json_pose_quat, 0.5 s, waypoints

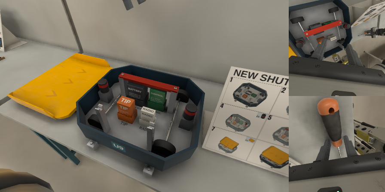R 246 -327 20, -16 22 -96, -98 7 18, 37. L 500 196 419, 0 -42 -91, -50 -78 37, 52. Base. Head 20 45. Camera 116 28 487, 67 24 -71, 34 -94 0
{"right": {"position": [0.246, -0.327, 0.020], "rotation": [0.016, -0.669, 0.730, 0.138], "gripper": 0.037}, "left": {"position": [0.500, 0.196, 0.419], "rotation": [0.210, 0.943, -0.253, 0.057], "gripper": 0.052}, "base": [0.000, 0.000, 0.000], "head": [0.349, 0.784]}

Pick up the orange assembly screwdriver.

{"right": {"position": [0.246, -0.327, 0.032], "gripper": 0.010}}
